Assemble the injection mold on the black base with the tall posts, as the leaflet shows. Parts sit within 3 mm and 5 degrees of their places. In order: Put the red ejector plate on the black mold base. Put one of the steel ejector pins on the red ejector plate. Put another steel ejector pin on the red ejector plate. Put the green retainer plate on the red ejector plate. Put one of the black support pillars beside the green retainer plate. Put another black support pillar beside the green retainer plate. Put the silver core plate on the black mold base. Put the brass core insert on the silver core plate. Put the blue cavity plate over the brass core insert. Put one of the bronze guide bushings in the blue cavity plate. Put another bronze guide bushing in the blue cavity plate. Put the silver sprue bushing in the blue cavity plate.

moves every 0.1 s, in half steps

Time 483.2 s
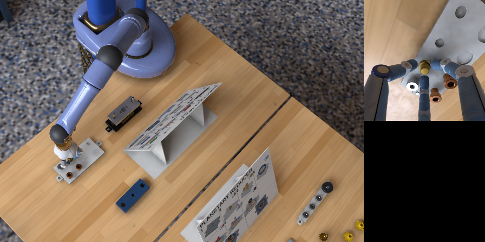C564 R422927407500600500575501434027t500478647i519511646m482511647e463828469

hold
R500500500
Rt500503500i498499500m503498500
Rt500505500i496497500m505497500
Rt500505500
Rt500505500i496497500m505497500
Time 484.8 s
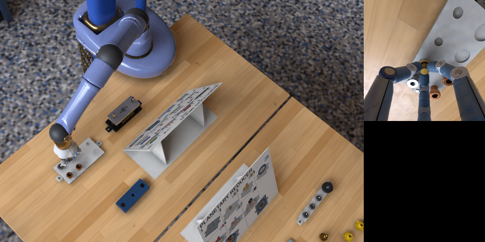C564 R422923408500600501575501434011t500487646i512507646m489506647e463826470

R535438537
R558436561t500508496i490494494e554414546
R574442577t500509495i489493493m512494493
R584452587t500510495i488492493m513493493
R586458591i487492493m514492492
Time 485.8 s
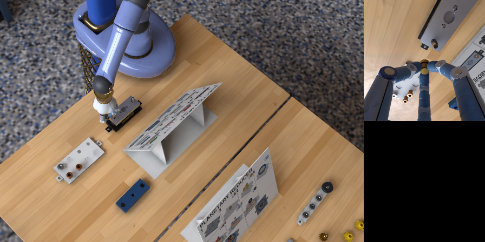C564 R460898447499600499575500434011t500487646i513507646m489506646e486787509

R580496587
R559528565
R540554542
R521558519
R507544507
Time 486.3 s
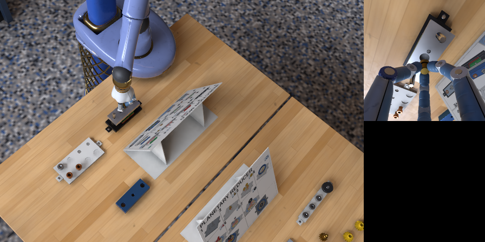C564 R474906462499600500575501434011t500487646i513507646m489506646e488784517

R500522502
hold
Rt500509496i489493494m511494494
Rt500507496i491494495m509495495
R500500500
R500502500
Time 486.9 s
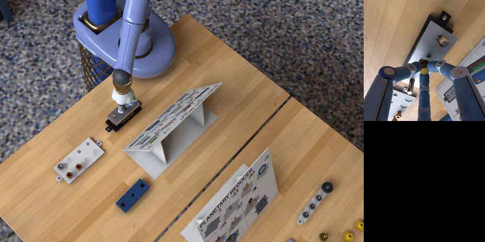C564 R474909462499600500575501434011t500486646i513507646m489506646e488785515

R498504500
R498508500
R500508500
R500508500
R500510500
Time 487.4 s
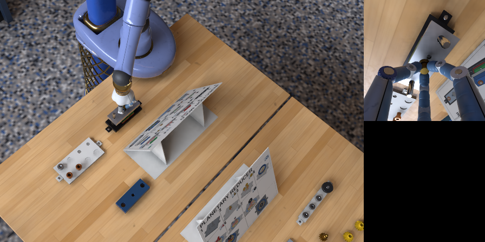C564 R474911462500600500575501434011t500486646i513507646m489506646e488786513

R500510500
R500510500
R500506500
R500504500
hold
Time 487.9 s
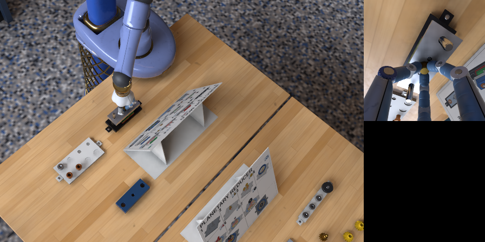C564 R474914462500600500575501434011t500486646i513507646m489506646e489786511

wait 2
Rt500504499i495497498m504497498
Rt500499500i499500500m501500500
Ri501500500m499501500
Rt500499500i501501500m499501500
R500498500t500498499i502501499m498501499
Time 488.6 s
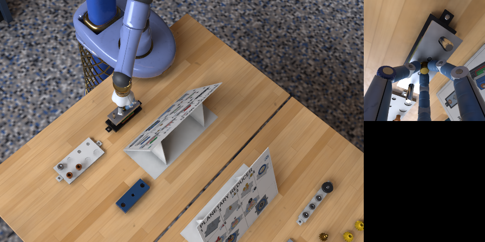C564 R474914462500600500575501434015t500484647i514507647m488507647e489786511

R500492500t500497500i502501500m498501500
R500480500t500494500i505503500m494504500
R500466500t500496500i504503500
R500448500t500497500
R500434500i501501500
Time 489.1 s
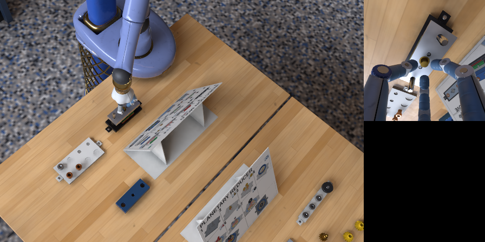C564 R474908462500600500575500434026t500479646i518510646m482510647e487784517

R500438500
R500452500
R500474500
hold
hold
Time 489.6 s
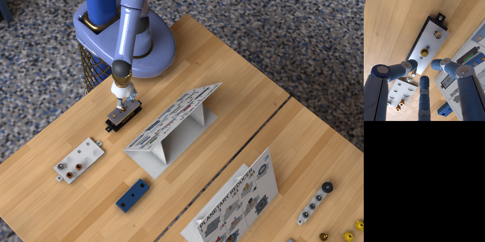C564 R474896462499600500575500434028t500478646i519511646m481511647e485782525

hold
hold
hold
B500498500
B499493500
B497488500
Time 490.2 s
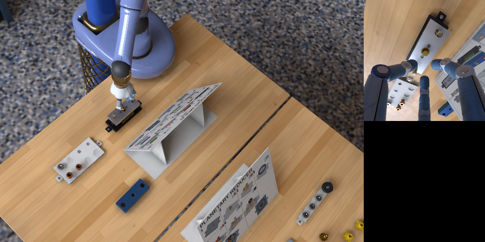C564 R473896461499600500575501434028t500478646i519511646m481511647e484782524

B496483500
B495478500
B493473501
B492469501
R498498500 B492465500
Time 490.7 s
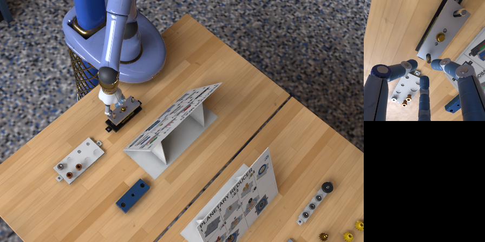C564 R461896453499600500575501434028t500478646i519511646m481511647e474782517

B491461500
B490458501
B489456501
B489454501
B489451501
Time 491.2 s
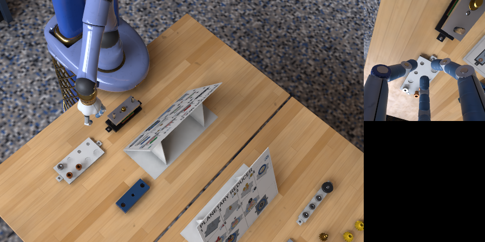C564 R444896441499600500575501434028t500478646i519511646m481511647e455782504

B489450500
B488450500
B488450501
B488450501
B488451501
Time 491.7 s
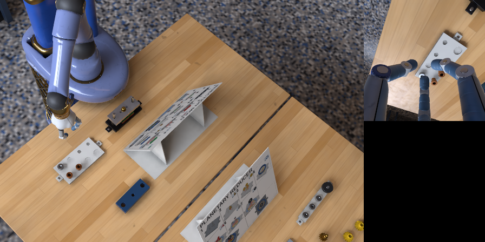C564 R419896424499600500575501434028t500478646i519511646m481511647e432782489

B489454501
B490455501
B490458500
B490460500
B491464500
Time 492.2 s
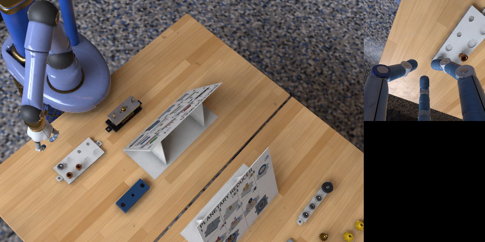C564 R400896411499600500575501434028t500478646i519511646m481511647e413782475

B493468501
B494473501
B494477500
B495481500
B497486500
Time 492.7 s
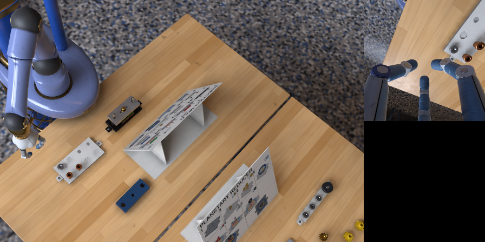C564 R390896404500600500576501435028t500478646i519511646m481511647e401782467

B498492500
hold
hold
hold
hold
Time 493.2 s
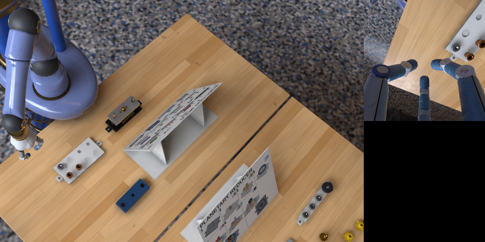C564 R388896403499600500576501435028t500478646i519511646m481511647e399782466

R500500500
hold
hold
R519504493t500496500i503502500m497502500
R544508486t500491500i508505500m492505500
R576516475t500486500i512507500m487507500
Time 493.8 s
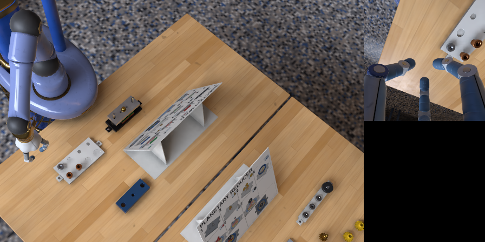C564 R393897401499600500576501435035t500474646i522512646m478513647e401782464

R600522466t500484500i515509500m485508500
R617526461t500483500i516509500m484509500
R625526458t500483500i516509500m484509500
R629526458t500486500i514508500m486508500
R629526458t500491500i509505500
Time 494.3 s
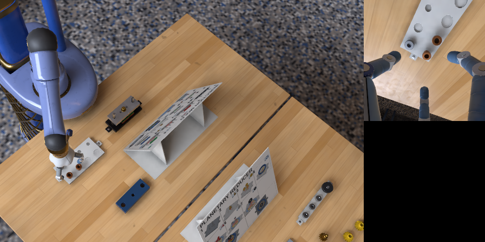C564 R427904390499600501576502435090t500447647i546526647m454527647e414788452

R629526458
R630526456
R630526456
R628528456
R628528456
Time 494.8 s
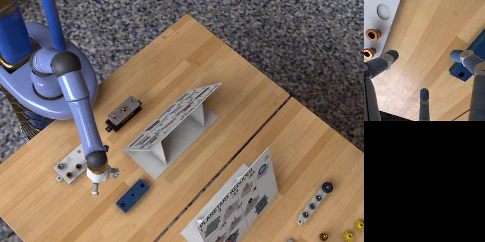C564 R461912379499600501576502435096t500444647i548528647m451528647e432800441

R628526456
R625526458
R619524461
R596520468
R566514475
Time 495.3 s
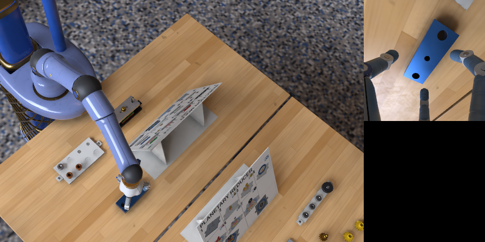C564 R490918369499600501576502435096t500444647i548528647m451528647e448821432

R532506487
R511500496498498498500
hold
hold
R500500498
hold
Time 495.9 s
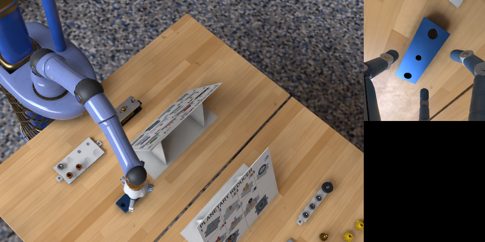C564 R493919368499600500576501435096t500444647i548528647m451528647e450825430

R498508500
R498522500
R498534500
R498542500
R498542502
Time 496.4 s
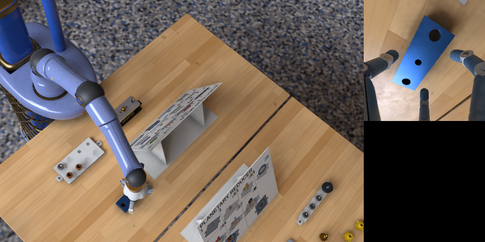C564 R492925368499600500576501435096t500444647i548528647m451528647e450827429

R500532500
R500518500
R500506500
hold
hold
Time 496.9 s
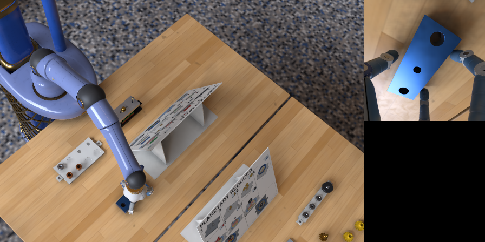C564 R492930368500600500576500435096t500444647i548528647m451528647e451830428

Rt500514500i490495500m510494500
Rt500505503i496498502m504497502
Rt500511501i490495500m510494500
Rt500511500i490494499m510495499
Rt500514499m510495499
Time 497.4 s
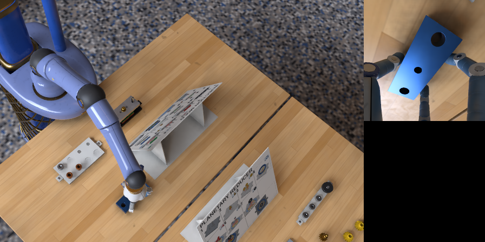C564 R492930368500600500576500435073t500455648i537523647m463523647e451830428

Rt500513499i491494498m509494498
Rt500513499i492492498m508492498
hold
Ri496492499m505492499
Rm504492499
Ri497493499m503493499
hold
R500498500
R495484503
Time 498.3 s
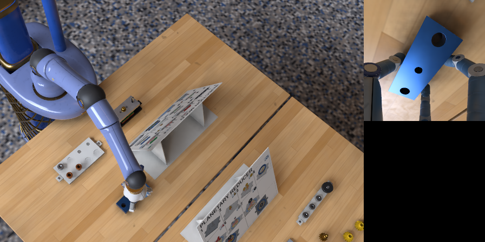C564 R492930368499600500576501435069t500456649i535523646m465523647e451830428

R490468511
R472452528e487440532
R453442548
R433438569
R421440581
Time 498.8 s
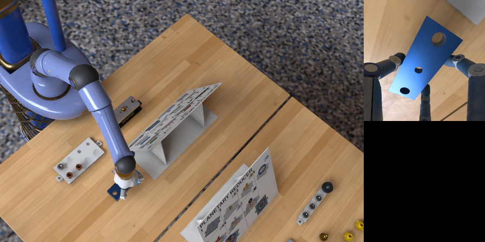C564 R481917380500600499576499435069t500456649i535523646m465523647e446813437

R418444591
R421446598502502502500
R432450605
R443452613
R462458622
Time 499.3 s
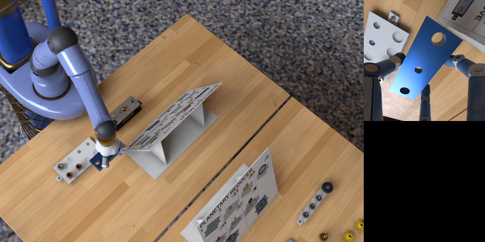C564 R464904407501600499576499435069t500456649i535523646m465523647e429790457

R479464626
R501472630
R522480628
R538486627502502500500
R549492622
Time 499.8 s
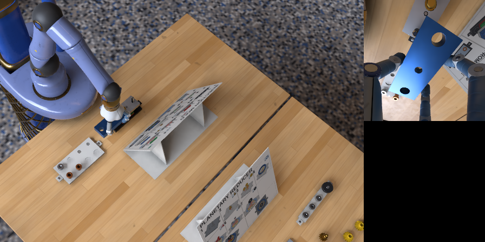C564 R467899437500600499575499434069t500456649i535523646m465523647e416783474

R550496612
R546500600
R534508570
R520512541502500500500
R509508520
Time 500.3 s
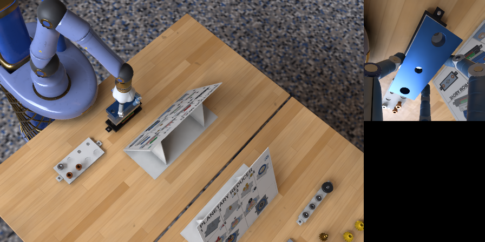C564 R477901460500600499575499434069t500456649i535523646m465523647e419783478

hold
hold
hold
R500500500504500503500
R500504500
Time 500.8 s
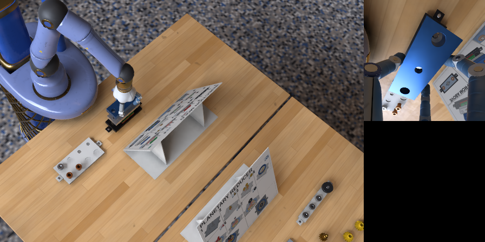C564 R477902460499600501575501434069t500456649i535523646m465523647e420783478

R500510500504500503500
R500516500502500502500
R500520500
R500522500
R498524500
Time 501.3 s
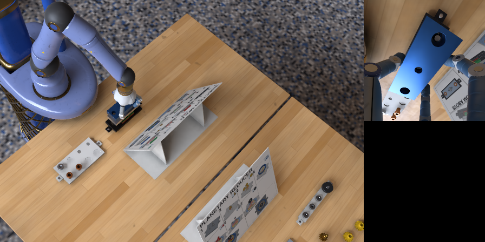C564 R477907460498600501575502434069t500456649i535523646m465523647e424785477

R500524500
R500518500
R500510500
hold
hold
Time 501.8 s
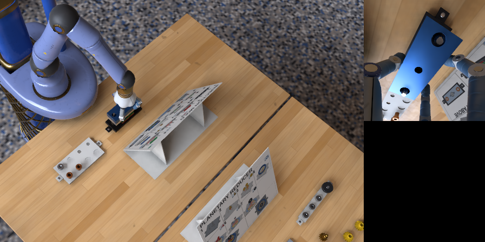C564 R477912460498600501575502434069t500456649i535523646m465523647e428786476

hold
R500498500
R500500500498500498500
R500502500
hold
R500500500
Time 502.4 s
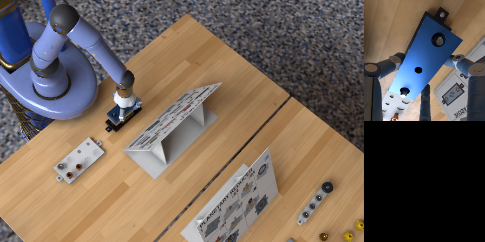C564 R477912460499600501575501434069t500456649i535523646m465523647e428786476

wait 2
R500500500t500509499i498495499m502495499
Rt500503500i499498500m501498500
Rt500499500i501500500m499500500
Rt500499500i501501500m499500500
R500496502t500498500i502501500m498501500
R498492502t500498500i503501500m497501500
R498476500t500494499i506502500m494502500
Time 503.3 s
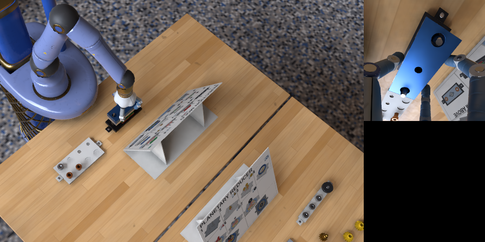C564 R477912460499600501575501434075t500453649i537525646m463525647e428786476

R498460500t500492498i512504500m488504500
R500448500t500492498i513504500m487504500
R500448500498500498500t500496499i507502500m493502500
R500466500t500499499i501500500m499500500
hold
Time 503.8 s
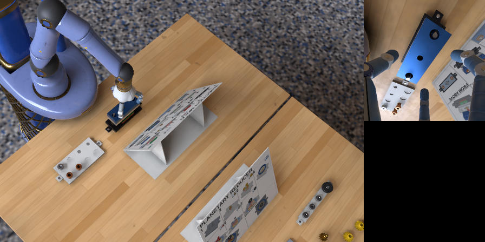C564 R477900461501600500575499434097t500444647i549529647m451528647e418783478

Ri499499500
hold
R498500498t500503500i498498500m501499500
R490502484t500508500i493496500m506496500
R478506469t500511500i490494500m509494500
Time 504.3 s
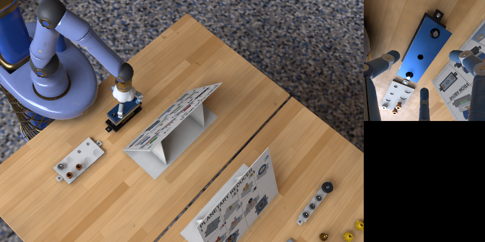C564 R477901459500600500575500434090t500448647i546526647m454527647e418783478

R460512444t500510500i490494500m510495500
R447516423t500511500i490494500m510494500
R437520408t500512500i490494500m511494500
R434520401t500512500i489494500m511494500
R430522399t500512500i489494500m511493500
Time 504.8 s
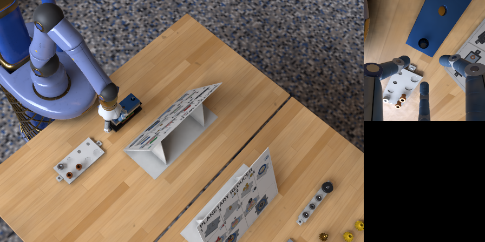C564 R464904441501600501575500434057t500464647i532518647m468519647e417783473

R430520399498500502500t500503499i496498499m505497498
R430520399t500509497i490494496m511494496
R430522397t500501500i499500500m501499500
R430528397t500506499i494496498m507496498
R434534401t500499502i502501502m498501502
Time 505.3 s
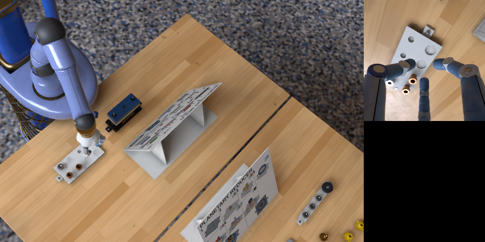C564 R443911412500600501575500434034t500475646i522512645m479512645e419786460

R442546413t500502499i497498499m504498499
R454556431t500498501i502501502m497502502
R472554457m498501501
R490542484t500498501
R498524498
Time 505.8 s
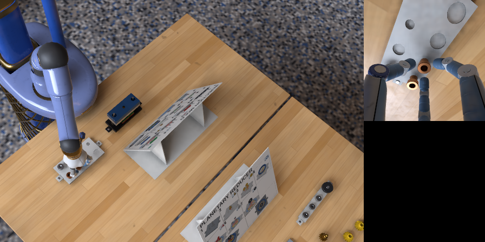C564 R433924397500600501575501434035t500475647i522513647m478513647e422794443

hold
hold
hold
Rt500505500i495497500m504498500
hold
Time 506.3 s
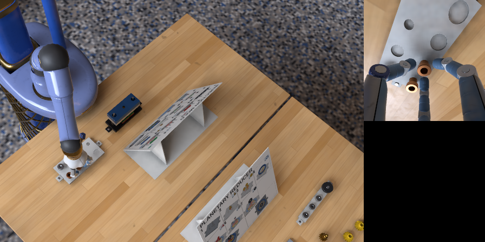C564 R433925397500600500575500434031t500477647i520512647m479512647e423795443

Rt500505500i495497500m505498500
Rt500505500i495497500m505497500
Rt500505500i495497500m504497500
Rt500501500i497498500m505497500
Rt500504498i494497497m505497497
Rt500508496i489494494m510494494
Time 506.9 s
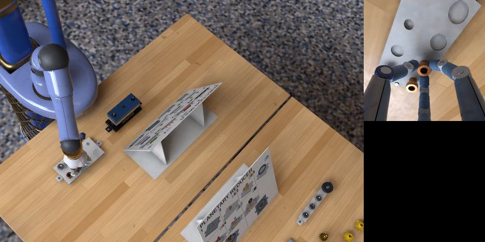C564 R433925397500600500575500434022t500481647i516509648m484510648e423795443

Rt500512494i485492491m514492492
hold
R500490500
R502474502i488492493
R508454513
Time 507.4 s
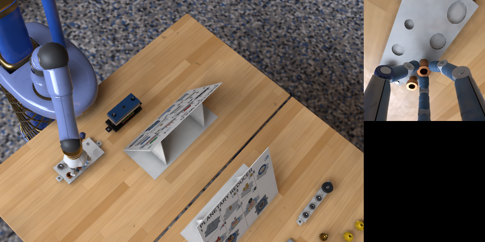C564 R433924397500600500575500434019t500482646i514509646m484509646e422793445

R522436531
R538428558
R553430581
R563436596
R570442603
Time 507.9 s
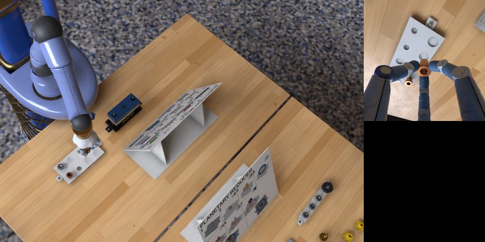C564 R444905414500600499575499434019t500482646i514509646m484509646e415784465

R571450607
R573458608
R575468610
R575478610
R577488612
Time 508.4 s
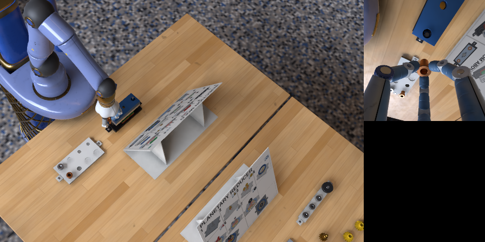C564 R462895439499600499575500434019t500482646i514509646m484509646e409781477

R578496615
R575504610
R568508601
R555514581i488491493m515493492
R537518554
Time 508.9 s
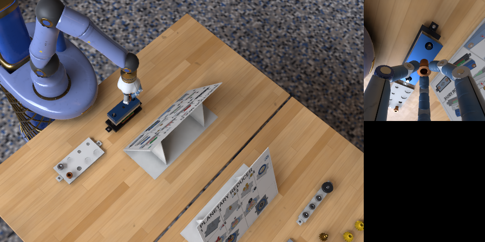C564 R482896469499600499575500434019t500482646i514509646m484509646e418783479

R520516529
R508508511e511504508
hold
hold
hold
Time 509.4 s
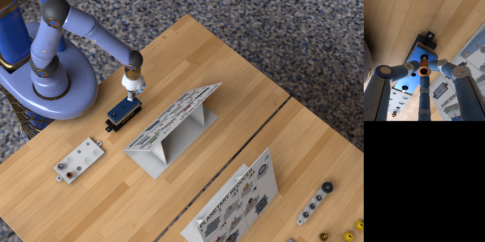C564 R485898473500600500575500434019t500482646i515508646m485510646e422784481

R500500500
R502504502500500502500
R502508502m513491492
R500510500
R498510500
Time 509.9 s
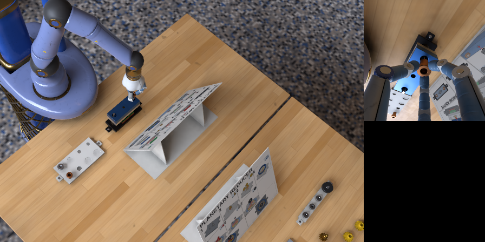C564 R485900473499600500575500434019t500482646i515508646m485509646e423784481

R500510500
R500510500
R500510500
R500508500
R500508500
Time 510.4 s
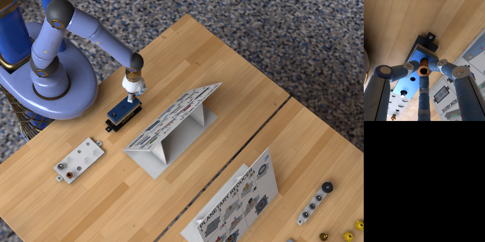C564 R485903473499600500575501434019t500482646i515508646m484508646e425785480

R500510500
R500510500
R500510500
R500510500i488492493m513493493
R500510498
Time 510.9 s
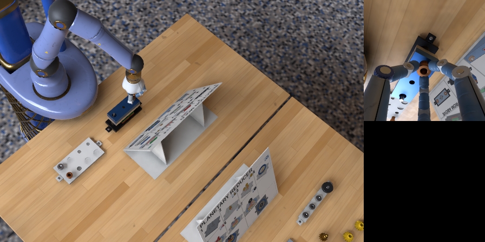C564 R485905473499600500575501434019t500482646i515508646m484508646e427786480

R500510500
R500510500
R500510500
R500508500
hold
